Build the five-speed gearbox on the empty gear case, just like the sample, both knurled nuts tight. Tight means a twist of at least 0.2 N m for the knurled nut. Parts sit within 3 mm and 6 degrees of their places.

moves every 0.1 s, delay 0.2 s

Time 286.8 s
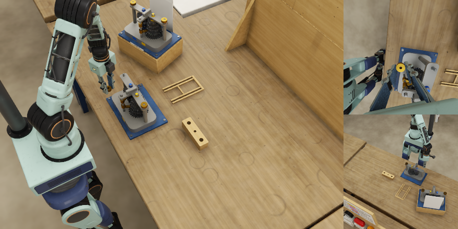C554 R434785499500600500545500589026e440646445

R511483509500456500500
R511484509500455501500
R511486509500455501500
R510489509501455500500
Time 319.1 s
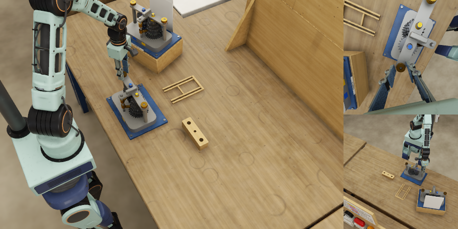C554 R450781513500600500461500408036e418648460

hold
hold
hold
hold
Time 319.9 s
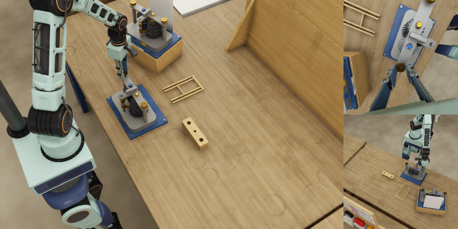C554 R450781513500600500460500408026e418648460

R499500500499545500500
R500500500499546500500
R500500500500547499500
R500500500500546499500
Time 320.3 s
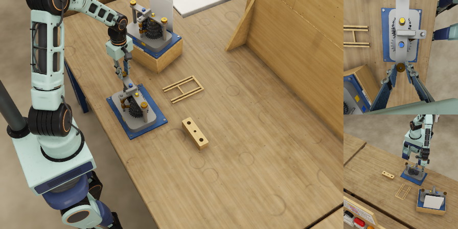C554 R450781513500600500420500440027e413649462

R500500500500545500500
R500500500500545500500
R500500500499539500500
R500500501499531500500
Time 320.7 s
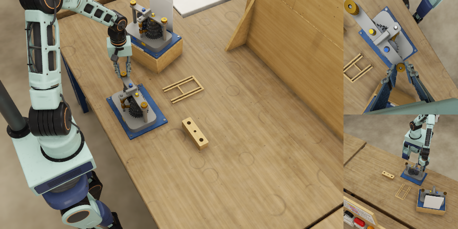C554 R450781513500600501400500504027e407650464

R500500501500524500500
R500500500500518499500
R500500499500513499500
R500500500500509500500
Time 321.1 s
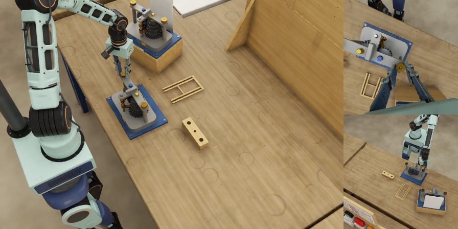C554 R450781513500600500412500547026e404652466

R500500500500505500500
hold
hold
R500500500500501500513
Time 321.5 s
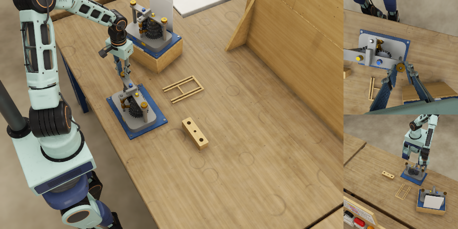C554 R450781513500600500416500554026e403652466

hold
R500500500500500500500
hold
hold
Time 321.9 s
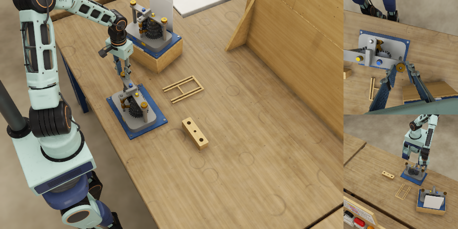C554 R450781513500600500416500555039e403652466

hold
R500500500500476500500
R500500500500452500500
R501500500500443501497
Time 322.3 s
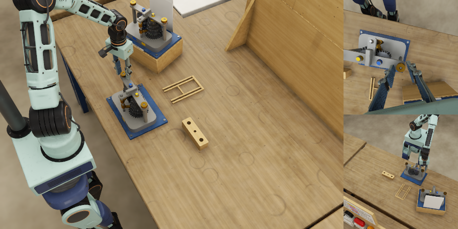C554 R450781513500600500409500542039e404652466

R500500500500442501500
R500500500501443501500
R499500500501442501500
R500500500500443500500
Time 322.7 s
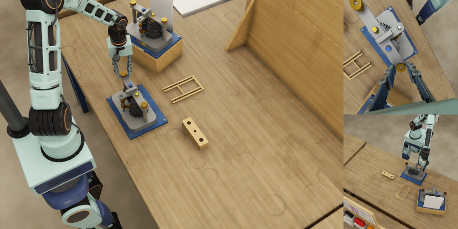C554 R450781513500600500409500458036e412649463

R500500500500445500500
R500499500501466501500
R500500500500488501500
R500500500500498500500
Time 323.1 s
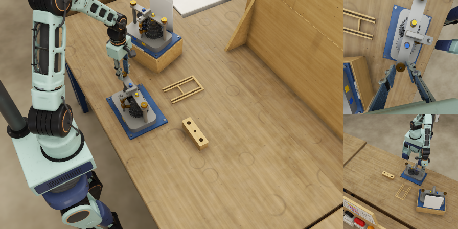C554 R450781513500600500459500409036e418648460

hold
hold
R500500500500501500464
hold
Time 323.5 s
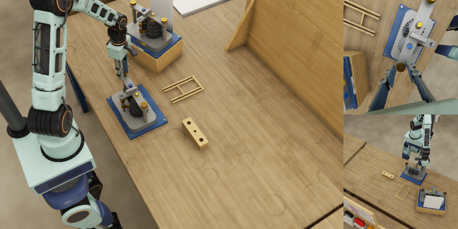C554 R450780513500600500461500408036e418648460

hold
hold
R500500500
hold
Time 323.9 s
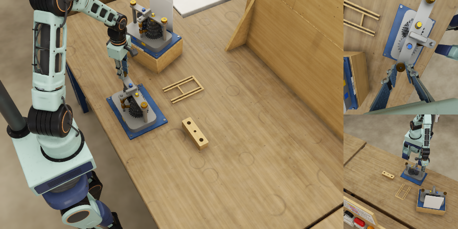C554 R450781513500600500461500408026e418648460

R500500500500503500500
R500500500500519500500
R500500500500537500500e487503506
R500500500500545500500
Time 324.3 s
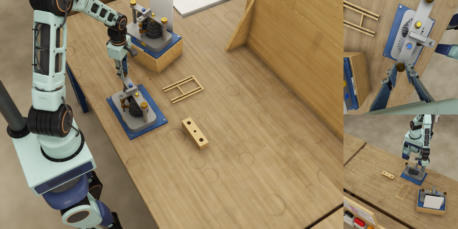C554 R450781513500600500450500413026e417648460

R500500500499546500500
R500500500499546500500
R500500500499546499500
R500500500499545499500
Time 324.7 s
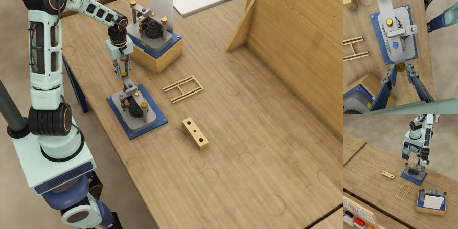C554 R450781513500600500404500471026e411650463

R500500500500545500500
R500500500500538500500
R500500499500531500500
R500500500500524499500
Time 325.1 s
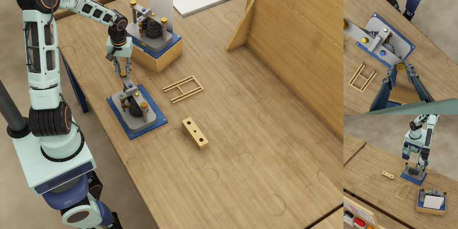C554 R450781513500600500404499530026e406651465

R500500500499518500500
R500500500499513500500
R500500500500509500500
R500500500500505500500
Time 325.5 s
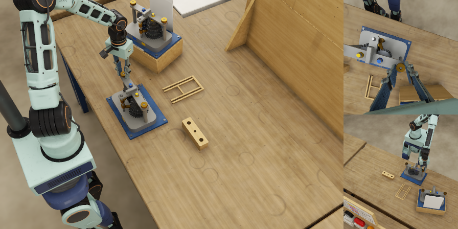C554 R450781513500600500414500551026e403652467

hold
R500500500500501500500
hold
R500500500500501500513
hold
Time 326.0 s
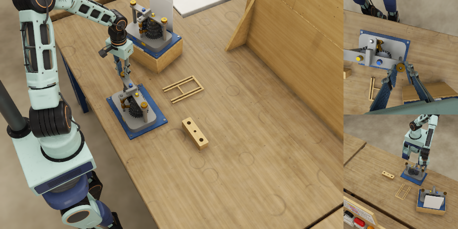C554 R450781513500600500416500554026e403653467

hold
hold
hold
hold
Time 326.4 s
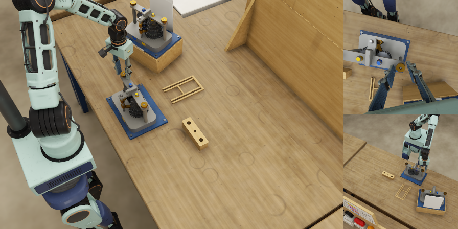C554 R450781513500600500416500555039e402653467

R500489500
R500477499
R498466494e487487481
R496464490e480488480
R496476493e478497491
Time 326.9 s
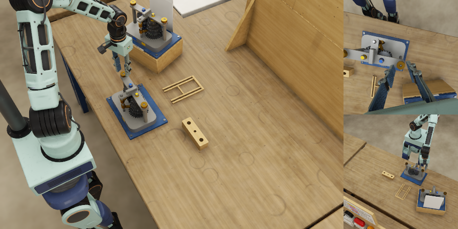C554 R450772511500600500417500555039e400649462

Re478508506
R500500501e477514514
Re476516515
Re476518515
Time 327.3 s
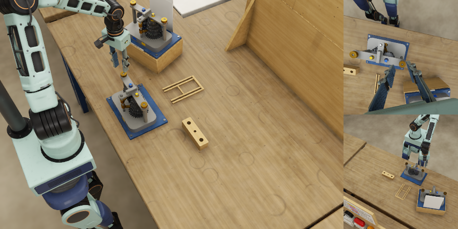C554 R449766510500600500417500555039e391650462

Re476521515
Re477523516
Re477525516
Re478527516
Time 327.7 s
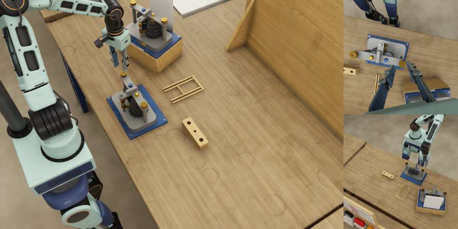C554 R449765510500600500416500555039e380659468

Re480530517
R499498497501500500511e481527513
R494488485e481508496
R489479474e483490481
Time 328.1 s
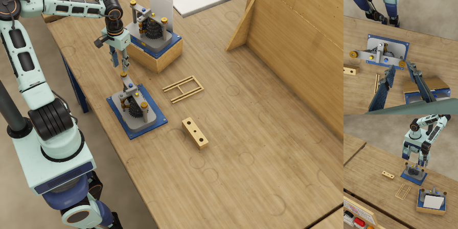C554 R448765509500600500416500555039e371671474

R489480474
R492486481
R496494491
R499499497
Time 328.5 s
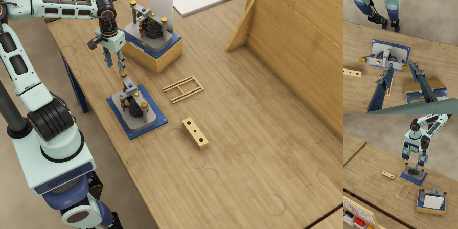C554 R444757499500600501416499555050e365667467

hold
hold
hold
hold
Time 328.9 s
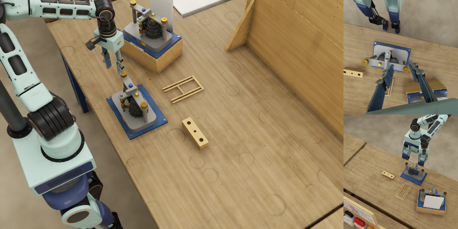C554 R444757499500600501416500555050e365666466

hold
hold
hold
hold
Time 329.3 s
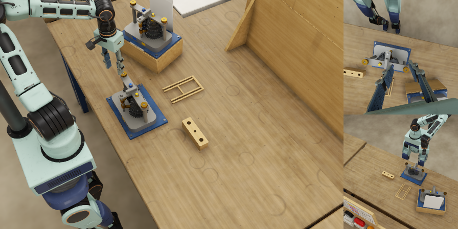C554 R444757499500600500416500555050e365666466

hold
hold
hold
hold
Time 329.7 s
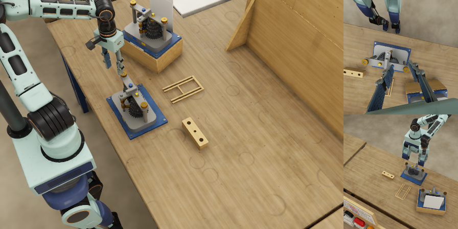C554 R444757499500600500416500555050e365666466

done
